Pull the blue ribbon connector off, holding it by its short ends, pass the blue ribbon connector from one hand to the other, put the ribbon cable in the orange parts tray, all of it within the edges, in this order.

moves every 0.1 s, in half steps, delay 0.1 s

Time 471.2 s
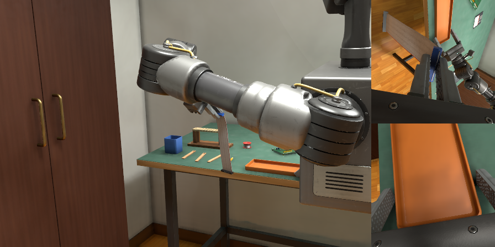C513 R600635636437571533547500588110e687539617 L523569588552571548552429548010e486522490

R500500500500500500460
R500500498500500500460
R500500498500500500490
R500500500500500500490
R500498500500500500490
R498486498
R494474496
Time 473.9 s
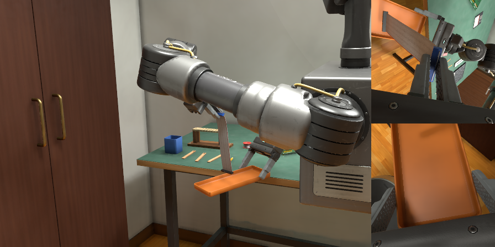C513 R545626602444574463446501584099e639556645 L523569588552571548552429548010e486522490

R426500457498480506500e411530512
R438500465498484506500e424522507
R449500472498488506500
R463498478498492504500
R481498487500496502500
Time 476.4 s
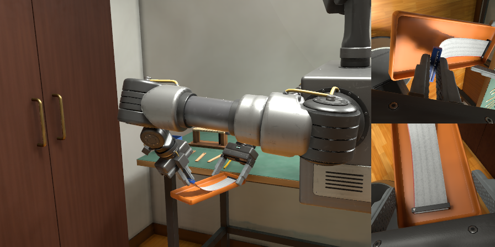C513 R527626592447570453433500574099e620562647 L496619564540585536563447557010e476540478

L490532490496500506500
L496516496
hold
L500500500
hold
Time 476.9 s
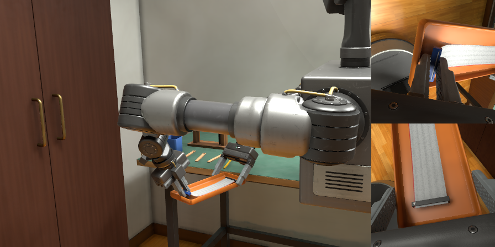C513 R527626592447571453433500574099e620562647 L494624562537587533564450558010e476542479

hold
L500500500500500500510
L500500500500500500507
hold
hold
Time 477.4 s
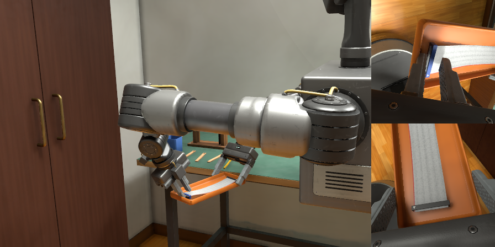C513 R527626592447571453433500574099e620562647 L494624562537587533564450558017e476542479

L496490496
L490472490
L483448485500500500540
L479430481500500500540
R508498502 L479418479500500500540
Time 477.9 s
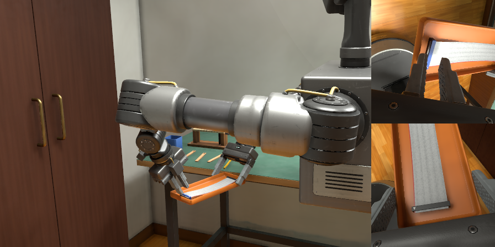C513 R527626592447570453433500574099e620562647 L492617560537587533564450558025e475535475

R520498511500504498500 L481412481500500500540
R535496520500508498500 L485412485500500500540
R549496524500512496500 L489420487500500500540
R563498533500516496500 L494442492500500498534
R572498539502518496500 L496472496
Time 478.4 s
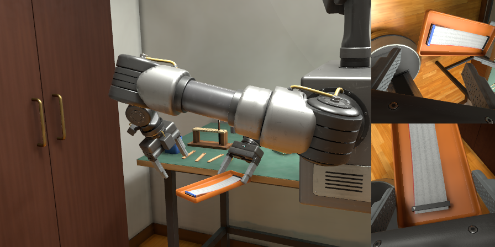C513 R535626596446572457438501579099e632559646 L488596556536587534564450558097e475523470

R580498544502522496500 L498494498
R584498546502524494500
R588498548502528494500
R590498550502530496500
R590498550502532496500
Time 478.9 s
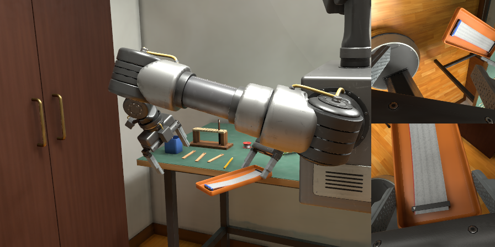C513 R556626608441576471457501590099e656547640 L487594556537586534564450558109e475523469

R588498550502534496500e586446454
R584500548502536498500e578454450
R580500548502538500500
R576502544502538500500
R568502541502538502500
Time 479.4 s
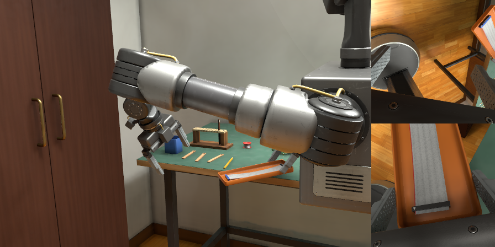C513 R578626621437577492487500599100e675535627 L487594556537586534564450558109e475523469

R560504537502538502500
R554506535502538504500
R547508530502538506500
R541508528502538506500e525504475
R535508524502536508500e523510479
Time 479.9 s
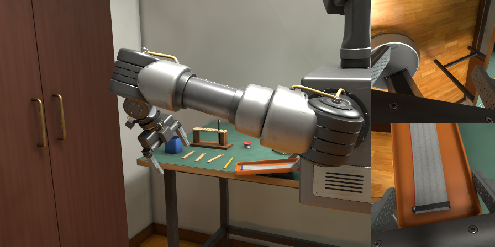C513 R592627630436575515521499598100e683531619 L487594556537586534564450558109e475523469

R529508519502536510500e519518483
R527514517502532508500e513524489
R523522515502522506500
R520528511500512504500
R512526507
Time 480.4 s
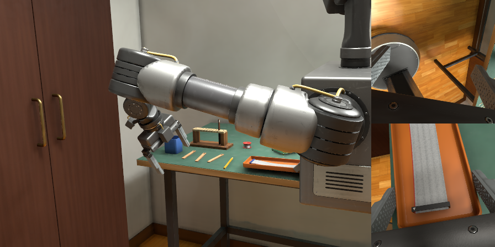C513 R599632635438571532546500589099e686536617 L487594556537586534564450558109e475523469

R504518502
R500508500502500500500
R500502498
hold
hold
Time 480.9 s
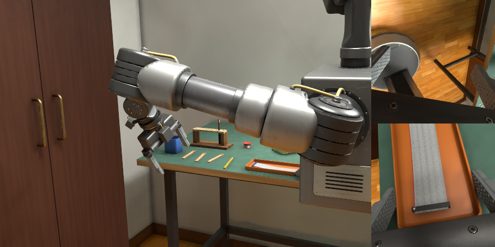C513 R600635636438571534548500588099e685538618 L487594556537586534564450558109e475523469

R500500500500500500511
hold
hold
hold
R500498500
R500484498
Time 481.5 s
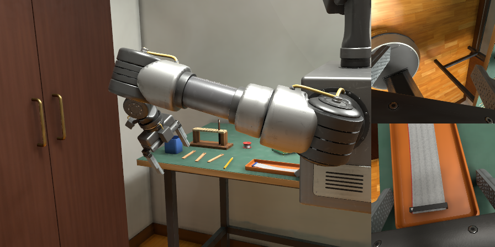C513 R600635636438571534548500588110e685538618 L487594556537586534564450558109e475523469

R500466498
R500446498
R502434498
R504426498
R504426498e516438459
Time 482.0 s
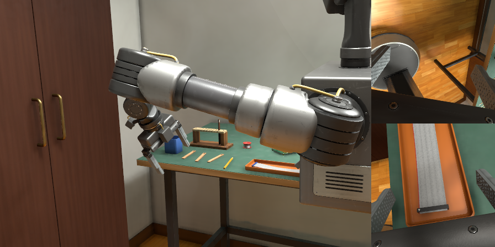C513 R601623635438571534548500588110e689527611 L487594556537586534564450558109e475523469

R504432498e512442461
R504444498
R502466498
hold
hold
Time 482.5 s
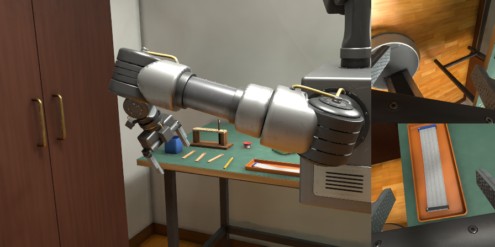C513 R602610635438571534548500588110e690516605 L487594556537586534564450558109e475523469

hold
hold
hold
hold
hold
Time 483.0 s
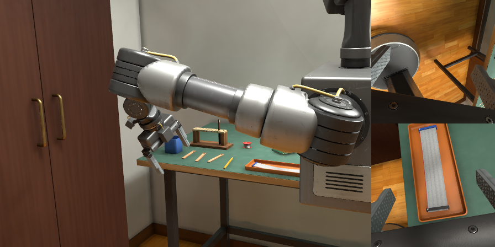C513 R602610635438571534547500588110e690517605 L487594556537586534564450558109e475523469

hold
hold
hold
hold
hold
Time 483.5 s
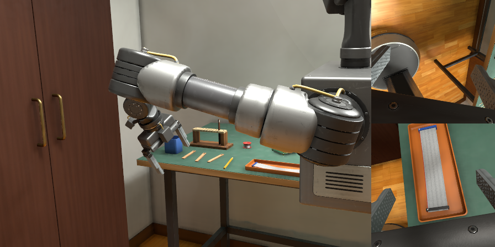C513 R602610635438571534548500588110e690517605 L487594556537586534564450558109e475523469

done
